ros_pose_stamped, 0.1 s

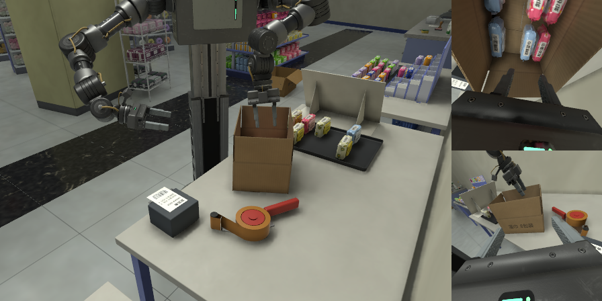R 524 -283 1047, 18 96 -21, 98 -18 0, 99. L 578 66 1019, 35 2 -94, 38 91 16, 51. Base. Camera 1537 -342 1494, -84 23 -49, 26 97 0
right_pose: {position: {x: 0.5235, y: -0.2826, z: 1.0468}, orientation: {x: -0.598, y: -0.497, z: -0.483, w: 0.403}}
right_gripper: {position: 0.0985}
left_pose: {position: {x: 0.5777, y: 0.0656, z: 1.0187}, orientation: {x: 0.205, y: 0.962, z: 0.048, w: 0.172}}
left_gripper: {position: 0.0509}
base: {forward: 0.0000, left: 0.0000, turn_left: 0.000}

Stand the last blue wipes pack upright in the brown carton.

right_pose: {position: {x: 0.5235, y: -0.2826, z: 1.0469}, orientation: {x: -0.598, y: -0.497, z: -0.482, w: 0.402}}
left_pose: {position: {x: 0.5692, y: 0.0792, z: 1.0666}, orientation: {x: 0.204, y: 0.964, z: 0.037, w: 0.165}}
left_gripper: {position: 0.0599}
base: {forward: -0.0001, left: 0.0000, turn_left: 0.000}
